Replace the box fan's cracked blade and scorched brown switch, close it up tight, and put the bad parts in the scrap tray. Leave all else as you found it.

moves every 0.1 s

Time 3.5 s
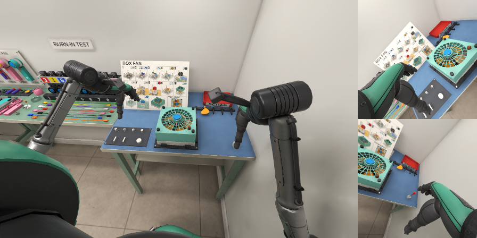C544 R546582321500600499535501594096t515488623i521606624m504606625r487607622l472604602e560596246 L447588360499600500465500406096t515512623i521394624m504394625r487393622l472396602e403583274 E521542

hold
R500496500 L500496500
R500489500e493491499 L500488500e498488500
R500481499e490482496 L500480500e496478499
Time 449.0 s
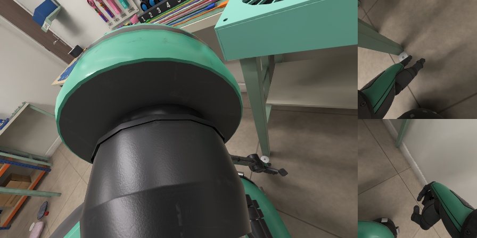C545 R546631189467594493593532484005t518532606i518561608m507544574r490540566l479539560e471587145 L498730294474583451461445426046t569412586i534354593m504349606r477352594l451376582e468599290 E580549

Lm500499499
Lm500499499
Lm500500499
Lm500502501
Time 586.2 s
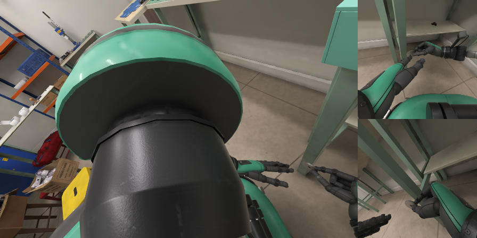C545 R538657281442528577580500560000t516539624i516554625m507546562r490543555l478542551e512599171 L499648268515576437413480455049t569412586i535354593m506343598r477352594l451377583e415550311 E580549

B478450543
B477447545
B477446546
Rt501508497 B478448544
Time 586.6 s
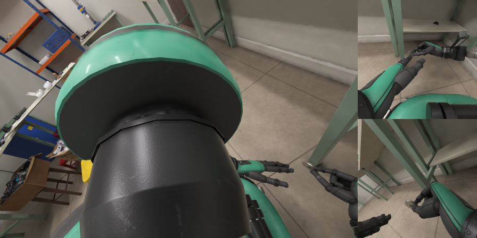C545 R538657281442528577580500560000t516539624i516554625m507546562r490543555l478542551e511599172 L499648268515576437413480455049t569412586i535354593m506343598r477352594l451377583e415550312 E580549

B479453540
B482460535
B485467528
B489476520
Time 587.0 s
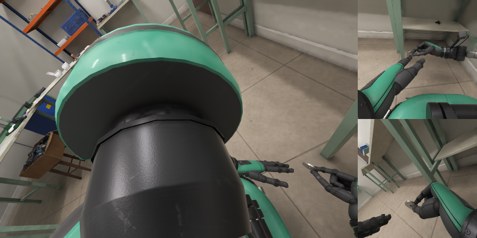C545 R538657281442528577580500560000t515539624i516554625m507546562r490543555l478542551e511599171 L499648268515576437413480455049t569412586i535354593m506343598r477352594l451377583e414550310 E580549

B494487511
hold
hold
hold
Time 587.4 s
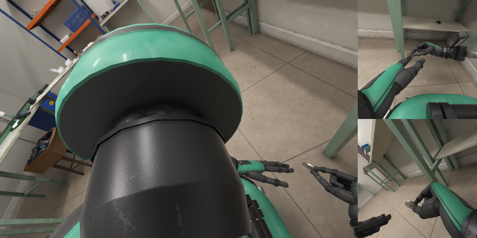C545 R538657281442528577580501560000t515539624i516554625m507546562r490543555l478542551e511599170 L499648268515576437413480455049t569412586i535354593m506343598r477352594l451377583e412550308 E580549

hold
hold
hold
hold
R500497500 L500498500
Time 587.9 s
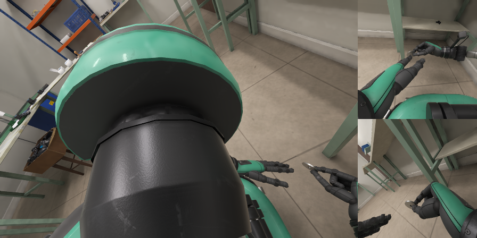C545 R538657281442528577580500560000t515539624i516554625m507546562r490543555l478542551e511599170 L499648268515576437413480455049t569412586i535354593m506343598r477352594l451377583e412550308 E580549

R502491500500500499500e500491502 L501492500500500499500e498495500
R503483500e499480506 L502484500e497489500
R502474501e498471508 L502477500500500499500e495484501
R500472500500500499500e497470506 L500473500e495480502
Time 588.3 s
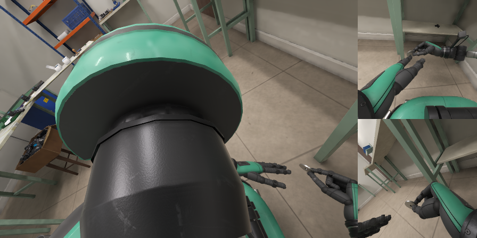C546 R544657282443528577580499560000t515539624i516554625m507546562r490543555l478542551e515601172 L505650269516576437413481455049t569412586i535354593m506343598r477352594l451377583e416555310 E580549

R500472500e496470505 L500472500e495479503
R500477499e497470508 L500476500e496482502
R500478500e498470510 L500479500e497483502
R500480500e498470512 L499480499e497484502
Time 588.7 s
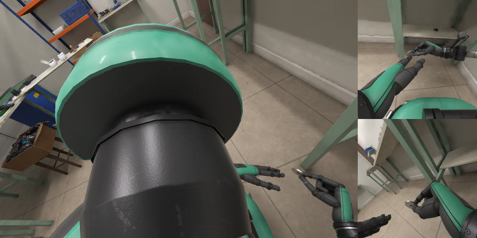C547 R552660283444529577581499559000t515539624i516554625m507546562r490543555l478542551e520601176 L512652271515576437412481456049t569412586i535354593m506343598r477352594l451377583e421559313 E580549

R499481500e498470512 L499480499e497483502
R499481500e498470513 L499481500e498484502
R499481499500500501500e499470513 L499481500e498483502
R498483499e500469515 L498482500500500501500e498484502
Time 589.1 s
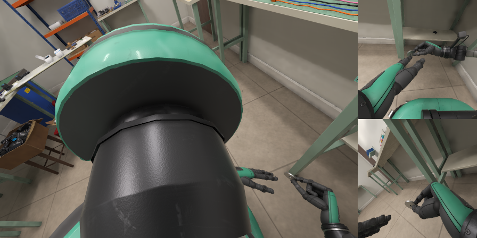C548 R557664284444528578581499559000t515539624i516554625m507546562r490543555l478542551e525600183 L518656272515576437412481456049t569412586i535354593m506343598r477352594l451377583e427564315 E580549

R498488500e504466523 L498486499e500486501
R498496500499500501500e506473523 L498494499500500501500e501492500
R498500500 L499500500e501498500
R499503499
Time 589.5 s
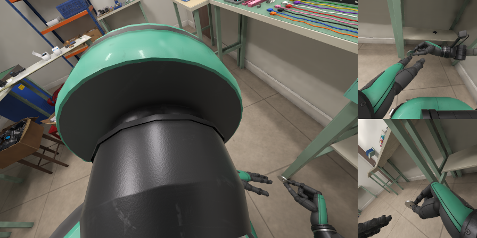C549 R560669284444528578581501559000t515539624i516554625m507546562r490543555l478542551e530596191 L520661272514576437412480456049t569412586i535354593m506343598r477352594l451377583e431567316 E580549

hold
hold
hold
E491501
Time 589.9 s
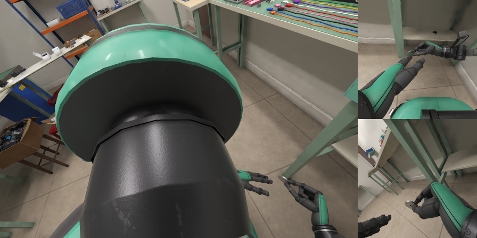C549 R560669284443528578581501559000t515539624i516554625m507546562r490543555l478542551e530597191 L520660272514576437412480456049t569412586i535354593m506343598r477352594l451377583e430567316 E580549

E472503
E443506
E413509
E384512
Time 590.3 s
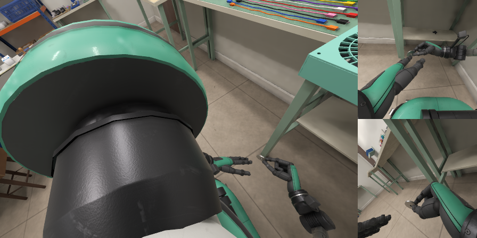C554 R544667298425528560563501578000t515539624i516554625m507546562r490543555l478542551e540595200 L509659276530576443427480435049t569412586i535354593m506343598r477352594l451377583e411565296 E565550

E361515
E345516
E336517
E336517
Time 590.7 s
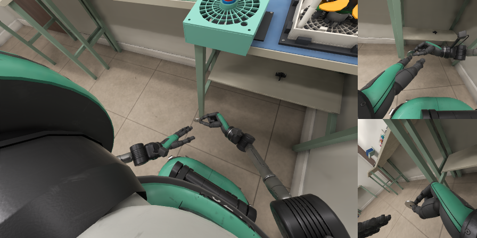C568 R494663312404528502502501600000t515539624i516554625m507546562r490543555l478542551e551591232 L480655274559576473482480404049t569412586i535354593m506343598r477352594l451377583e391561228 E527554

E344517
E359515
E382513
E411509
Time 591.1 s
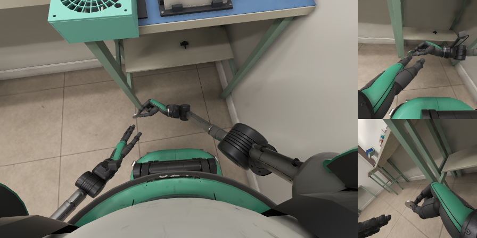C574 R451662297418528450448501585000t515539624i516554625m507546562r490543555l478542551e543590260 L460653257564576509537480409049t569412586i535354593m506343598r477352594l451377583e410560170 E493558

E444506
hold
hold
hold
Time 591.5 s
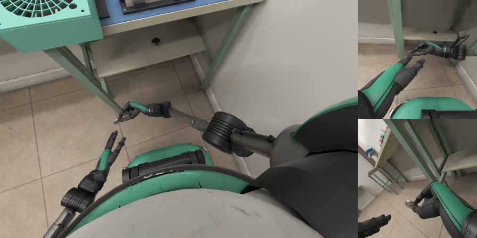C574 R443662290426528439437501577000t515539624i516554625m507546562r490543555l478542551e538590266 L457653252562576518549480415049t569412586i535354593m506343598r477352594l451377583e419560159 E485559

hold
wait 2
R510496504504502498500
R522491507508504495500
R532486508510505493500t502510497
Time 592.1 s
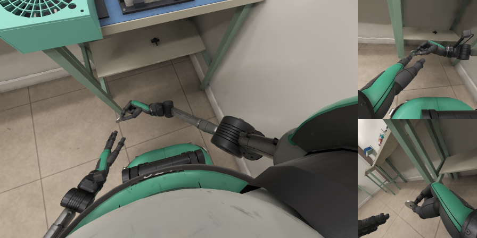C574 R448661292425534443439498579000t515539624i516554625m507546562r490543555l478542551e549592262 L457653251562576518549480415049t569412586i535354593m506343598r477352594l451377583e419560159 E485559

R535483510512505493500t501509497
R537481511514505492500t502511497i502491497e557495496
R537481511514506492500t502512496i502489496e554490499
R537482511514506492500t503514495i503486495e549486501
